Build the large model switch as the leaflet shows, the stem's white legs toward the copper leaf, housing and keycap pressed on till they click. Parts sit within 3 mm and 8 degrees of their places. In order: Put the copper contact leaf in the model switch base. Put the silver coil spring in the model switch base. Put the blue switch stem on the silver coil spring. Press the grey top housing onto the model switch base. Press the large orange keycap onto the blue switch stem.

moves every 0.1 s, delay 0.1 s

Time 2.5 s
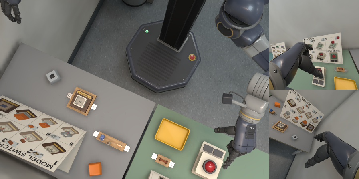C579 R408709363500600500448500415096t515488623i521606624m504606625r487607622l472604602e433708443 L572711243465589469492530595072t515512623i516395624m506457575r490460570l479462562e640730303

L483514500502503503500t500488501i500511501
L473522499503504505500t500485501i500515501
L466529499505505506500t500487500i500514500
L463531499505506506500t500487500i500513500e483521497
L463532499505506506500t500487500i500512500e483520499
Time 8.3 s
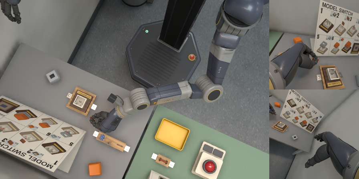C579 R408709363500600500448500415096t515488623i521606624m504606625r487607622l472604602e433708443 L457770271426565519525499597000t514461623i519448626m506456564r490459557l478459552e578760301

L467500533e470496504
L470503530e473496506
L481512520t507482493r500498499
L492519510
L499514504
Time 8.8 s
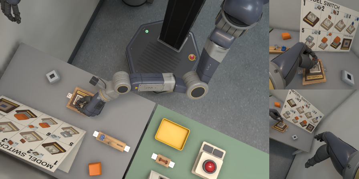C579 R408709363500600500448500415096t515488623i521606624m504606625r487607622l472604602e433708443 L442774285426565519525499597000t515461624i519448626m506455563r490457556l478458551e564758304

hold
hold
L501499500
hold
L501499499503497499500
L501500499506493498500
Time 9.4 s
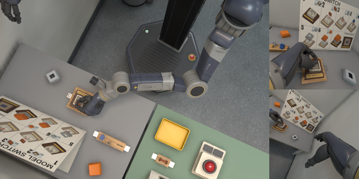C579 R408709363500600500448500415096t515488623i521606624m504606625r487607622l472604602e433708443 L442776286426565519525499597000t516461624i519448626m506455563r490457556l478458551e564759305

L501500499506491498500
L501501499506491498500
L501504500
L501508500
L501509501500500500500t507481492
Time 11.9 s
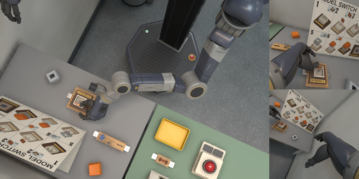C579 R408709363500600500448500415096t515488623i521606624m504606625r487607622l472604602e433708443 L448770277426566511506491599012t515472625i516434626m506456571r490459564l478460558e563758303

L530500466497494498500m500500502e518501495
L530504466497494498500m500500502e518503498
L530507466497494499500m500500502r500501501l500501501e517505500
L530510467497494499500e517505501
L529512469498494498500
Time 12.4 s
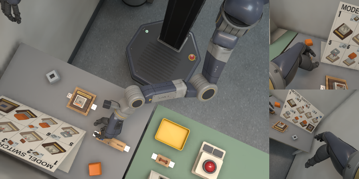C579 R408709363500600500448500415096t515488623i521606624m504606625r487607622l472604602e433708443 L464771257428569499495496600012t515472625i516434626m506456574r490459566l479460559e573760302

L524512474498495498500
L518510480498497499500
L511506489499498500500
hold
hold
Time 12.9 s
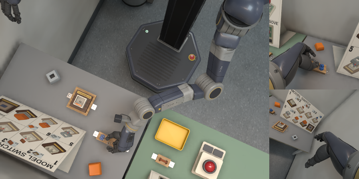C579 R408709363500600500448500415096t515488623i521606624m504606625r487607622l472604602e433708443 L475777244430571491488500599012t515472625i516434626m506456574r490460566l478461560e579762303

hold
L501503501
L501508501
L501510501500499500500
L501508501
L501505501
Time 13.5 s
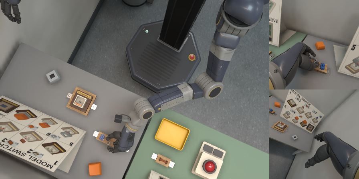C579 R408709363500600500448500415096t515488623i521606624m504606625r487607622l472604602e433708443 L475780244430571491487500599012t515472625i516434626m506456574r490460566l478461560e579763304

hold
hold
hold
L502500500t500494500i500505500
hold
L502500500t500494500i500506500
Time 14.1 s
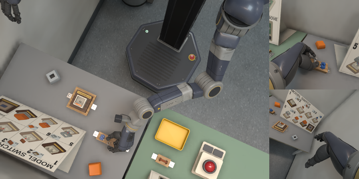C579 R408709363500600500448500415096t515488623i521606624m504606625r487607622l472604602e433708443 L476781244430571491486500599006t515468625i516438626m506456574r490460566l478461560e579764305

Lt500494500i501506500
Lt500494500i501506500
Lt500498499i500502499
Lt500495498i500506498m500500498r500500499l500500499
L501498501t500494497m500500497r500500497l501500497
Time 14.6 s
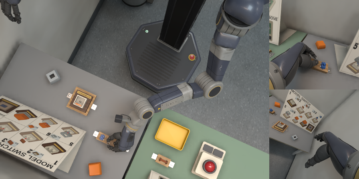C579 R408709363500600500448500415096t515488623i521606624m504606625r487607622l472604602e433708443 L476781244430571491486500599001t515465625i516441626m506456574r490460566l478461560e579764305

L500488501t500492498i501507498
L498477504500499500500t501493498m500500497r500500497e496493491
L490475517500494500500i501507498m500500497r500500497l500500497e485493493
L481480530500488500500m500500497e472494499
L473488539500484500500e460492503
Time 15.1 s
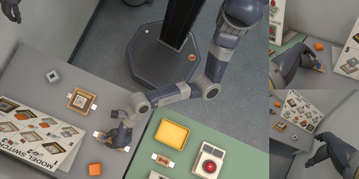C579 R408709363500600500448500415096t515488623i521606624m504606625r487607622l472604602e433708443 L472773249431571486480499598000t515464624i516441626m506456570r490460562l479461556e577762303

L469493544500482500500m500500497r500499498l500499499e452489507
L469496546500482499500e447485511
L469496545499482500500e444480516
L469496545499481500500
L469496545500482500500
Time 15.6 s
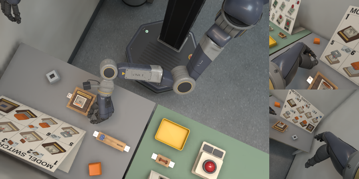C579 R408709363500600500448500415096t515488623i521606624m504606625r487607622l472604602e433708443 L455770272440571463448500586001t515464624i516441626m507456567r490459560l478460554e551755308

L471501543501484500500
L475507537500486500500
L486516524500491500500
L496522511500496500500
L501516502
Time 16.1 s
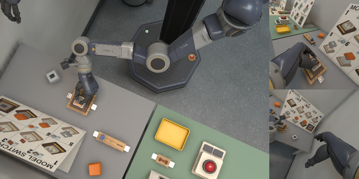C579 R408709363500600500448500415096t515488623i521606624m504606625r487607622l472604602e433708443 L443774290451571449428501570001t515464624i516441626m507456567r490459560l478460554e526741327

hold
L501501500
hold
hold
L500499501501500500500
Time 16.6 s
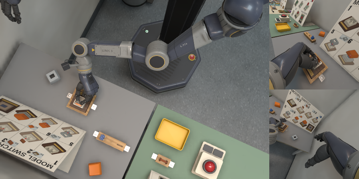C579 R408709363500600500448500415096t515488623i521606624m504606625r487607622l472604602e433708443 L443777290451571449428501570001t515464624i516441626m507456567r490459560l478460554e525741329

L500501502
L500503501
L501506500
L501506501
L502505501
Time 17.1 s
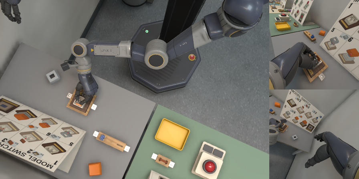C579 R408709363500600500448500415096t515488623i521606624m504606625r487607622l472604602e433708443 L442780291451571449428500570001t515464624i516441626m507456567r490459560l478460554e524741331

L502502500
hold
hold
hold
L502500501t501497499i501504499
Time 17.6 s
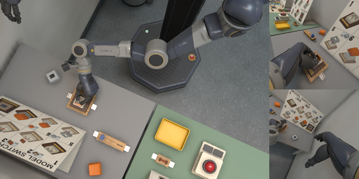C579 R408709363500600500448500415096t515488623i521606624m504606625r487607622l472604602e433708443 L442781291451571450428500570000t515464624i516441626m507456567r490459560l478460554e524741331

Lt501500500i500501500
Lt500501500i500498500
Lt500503500i500497500
L501499500t500504500i500496500
L501497500t500503500i499497500
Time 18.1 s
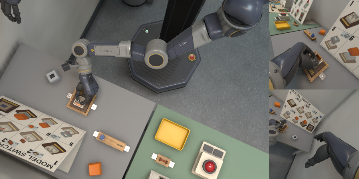C579 R408709363500600500448500415096t515488623i521606624m504606625r487607622l472604602e433708443 L442781291451571450428500570004t515467625i516439626m507456567r490459560l478460554e524741331

L502487500m500500501r500500501l500500501
L505478497500501501500
L512479486500505501500m500501503r500500502l500500502
L521484474499508502500i500501500m500502504r500500502l500500503e530520465
L528492465499511502500e541525462
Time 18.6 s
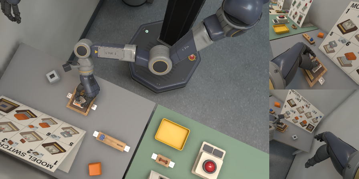C579 R408709363500600500448500415096t515488623i521606624m504606625r487607622l472604602e433708443 L445773287448571452432499573007t515469625i515437626m507457569r490459561l478460556e528743325

L532499461499513502500m500501503r500500502e548528467
L533501461498513503500m500500502r500500502l500500502e551526474
L532501461498513503500e551522481
L532502461498513503500m500499501r500500502l501500501e550519487
L531502461498513503500m500499501r500500502e547516491
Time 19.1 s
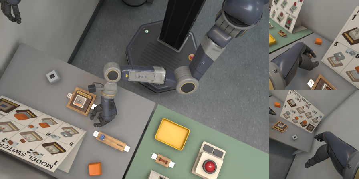C579 R408709363500600500448500415096t515488623i521606624m504606625r487607622l472604602e433708443 L461773265435567465451499587006t515469625i515438626m507458572r490459564l478460559e554757309

L527501467498511502500l501501501
L521500474499508502500m499499501
L512500486
hold
L501500500500500500500m500500501
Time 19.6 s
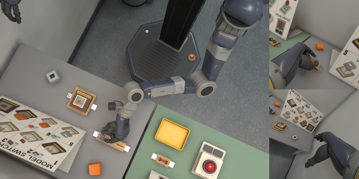C579 R408709363500600500448500415096t515488623i521606624m504606625r487607622l472604602e433708443 L472773252428564474465499594007t515469625i515438626m506457574r490459566l479461560e573763306

hold
Lt500503500i500497500
L502500500499500500500
L501502500
L498508499
L495513498
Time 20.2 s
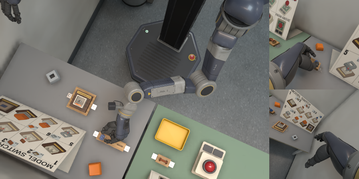C579 R408709363500600500448500415096t515488623i521606624m504606625r487607622l472604602e433708443 L472774252428564474465500594010t515471625i515435626m506457575r490459566l479461560e573764307

L494514498
L495512498
L498506499
hold
L501499501
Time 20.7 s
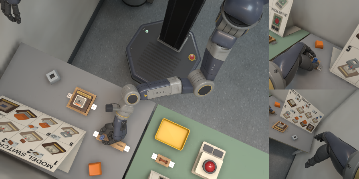C579 R408709363500600500448500415096t515488623i521606624m504606625r487607622l472604602e433708443 L469781251428564473465500594011t515472625i515435626m506457575r490459566l479461560e571764307

hold
Lt500494500i500506500
L501500500i501507500
L501501501t500494500i501508500
Lt500494499i501508499
Li501508499
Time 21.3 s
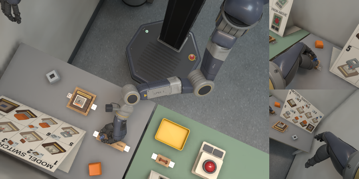C579 R408709363500600500448500415096t515488623i521606624m504606625r487607622l472604602e433708443 L468781251428564473465500594003t516467625i516441626m506457575r490459566l479461560e571764307

Lt499497500i500502499
Lt500494498i501508497m500500499l500500499
Lt501487495i502514494m500500497r500500497l500500497
L501498500t501482493i503520492l501500497
L501489500m500500497
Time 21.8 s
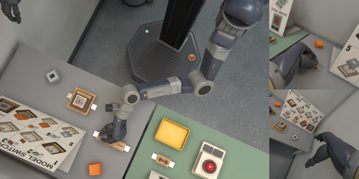C579 R408709363500600500448500415096t515488623i521606624m504606625r487607622l472604602e433708443 L468781251428564473465500594000t516465624i516444626m506457573r490459564l479461558e571764307

L501478502t501484494m500500497r500500497l501499497e498494492
L498473505500506500500t501489497i503514495m500500497
L495474509500512500500t501494498i502509497m500500497r500500497
L493481511500515501500m500500497r499500497l500500498
L492489513500517500500t500493498m500500497l500500498
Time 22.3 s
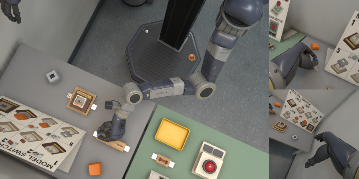C579 R408709363500600500448500415096t515488623i521606624m504606625r487607622l472604602e433708443 L466770254426564482477500597000t516465624i517444626m506456568r491459560l479460555e571762304

L491494513500519500500m500500497r500499497
L490495513500519501500e509494491
L491496513500518501500t501491498i501509497m500499498l500499499
L491497514500518500500m500499498r499499499
L491496514500519500500t501492498r499499499
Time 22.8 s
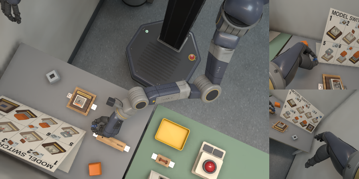C579 R408709363500600500448500415096t515488623i521606624m504606625r487607622l472604602e433708443 L460767262424564509511500599000t515465624i517444626m506456565r491459557l479460552e576759300

L490496514500519500500l500499499
L490496513500518500500t501491497i501511496r500499499
L490497514500519500500t501492498i501509497e500482484
L490497514500519500500t501490497i502511496m500500499e498480484
L490496514500518500500t501491498i502510497
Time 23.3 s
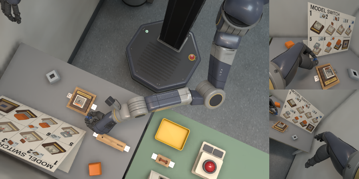C579 R408709363500600500448500415096t515488623i521606624m504606625r487607622l472604602e433708443 L454765271432565535546500589000t516465624i516444626m506455564r490457556l478458551e577752293

L490496514501518500500t500492498i501509497
L489496515501519500500
L489496515500519500500t501492497
L489496515500519501500m500500501
L489496515500518501500
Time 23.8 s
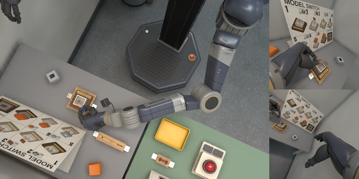C579 R408709363500600500448500415096t515488623i521606624m504606625r487607622l472604602e433708443 L448764279449565556574500568000t515465624i516444626m506455563r490457556l478458551e571744289

L489497515500518500500
L489500515500519500500
L490506514500518501500
L493515511500512501500
L497520507499507500500
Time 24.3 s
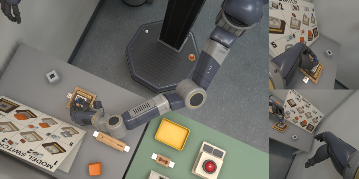C579 R408709363500600500448500415096t515488623i521606624m504606625r487607622l472604602e433708443 L443765287470564571592500539000t516465624i516444626m506455564r490457556l478458551e555739291

L500514503
L501504501
hold
hold
L502500500502498502500
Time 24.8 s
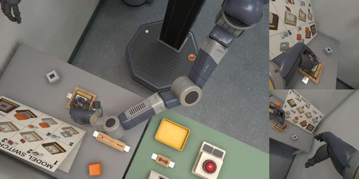C579 R408709363500600500448500415096t515488623i521606624m504606625r487607622l472604602e433708443 L442770289473564571593500536000t516465624i516444626m506455564r490457556l478458551e551739294

L502502500503496504500
L502505499
L502508500
L501509501500500501500
L501508501
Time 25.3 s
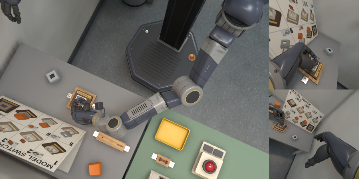C579 R408709363500600500448500415096t515488623i521606624m504606625r487607622l472604602e433708443 L442773288468561572592502539000t516465624i516444626m506455564r490457556l478458551e553742295

L502504501
hold
hold
hold
Rm500499500
